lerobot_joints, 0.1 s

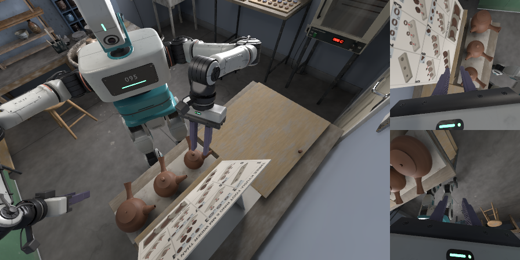R joints 115 44 -124 70 -52 103 37, 450 -327 197, -41 13 -90, -30 -96 -1, 45. L joints 105 40 -76 96 -82 93 9, 512 141 317, 27 -21 -94, -75 -66 -6, 33. Torso joints 367. Base. Camera 766 72 836, -53 13 -84, 37 93 -9
{"right_j1.pos": 115.5, "right_j2.pos": 43.7, "right_j3.pos": -123.7, "right_j4.pos": 70.1, "right_j5.pos": -52.1, "right_j6.pos": 102.5, "right_j7.pos": 37.3, "right_grip.pos": 35, "left_j1.pos": 105.4, "left_j2.pos": 40.2, "left_j3.pos": -76.1, "left_j4.pos": 96.0, "left_j5.pos": -82.0, "left_j6.pos": 93.3, "left_j7.pos": 9.4, "left_grip.pos": 25, "t1.pos": 367.1, "forward.pos": 0.0, "left.pos": 0.0, "turn_left.pos": 0.0}

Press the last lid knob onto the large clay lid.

{"right_j1.pos": 115.5, "right_j2.pos": 43.7, "right_j3.pos": -123.7, "right_j4.pos": 70.2, "right_j5.pos": -52.2, "right_j6.pos": 102.5, "right_j7.pos": 37.3, "right_grip.pos": 35, "left_j1.pos": 105.7, "left_j2.pos": 47.0, "left_j3.pos": -75.8, "left_j4.pos": 97.6, "left_j5.pos": -83.8, "left_j6.pos": 94.4, "left_j7.pos": 12.2, "left_grip.pos": 25, "t1.pos": 367.2, "forward.pos": 0.0, "left.pos": 0.1, "turn_left.pos": 0.0}
